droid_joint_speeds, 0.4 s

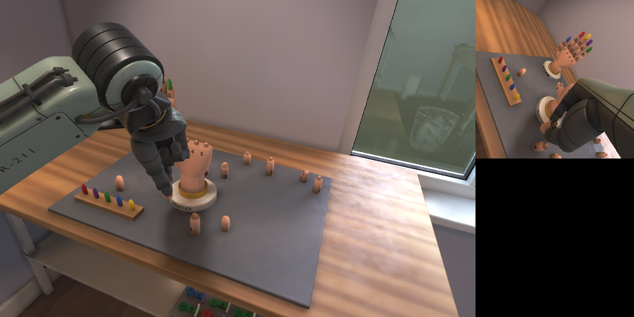R joints 29 -4 119 26 -87 -58, 485 -119 894, 8 -16 -98, 86 51 -1, 2, tips 19 41 148, 21 71 150, 8 52 78, -14 50 70. Torso joints 710. Base. Camera 143 -391 1206, 79 32 -52, 40 -91 6

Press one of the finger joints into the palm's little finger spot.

[-0.46, 0.13, 0.16, -0.93, 0.10, 1.48, 1.00, 0.000, 0.000, 0.000, 0.000, 0.000, 0.000, 0.000, 0.003, -0.003, 0.000, 0.002, -0.004, 0.000, 0.000, 0.000, 0.000]
